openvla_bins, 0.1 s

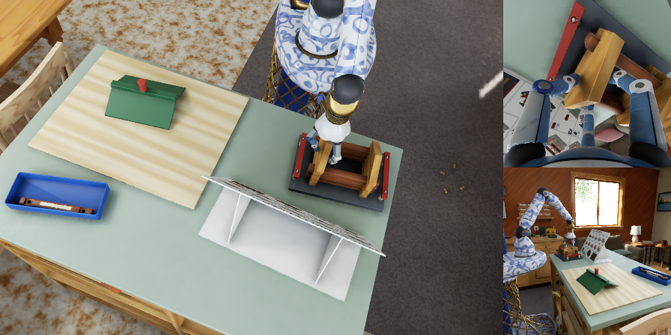R 206 -52 1105, -5 51 86, 98 21 -7, 43, tips 0 -20 148, 28 20 147, -28 20 147. Base. Camera 1022, 7 -50 -86

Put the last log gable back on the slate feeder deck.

128 119 114 128 128 128 112 128 130 128 127 127 128 129 127 128 128 128 128
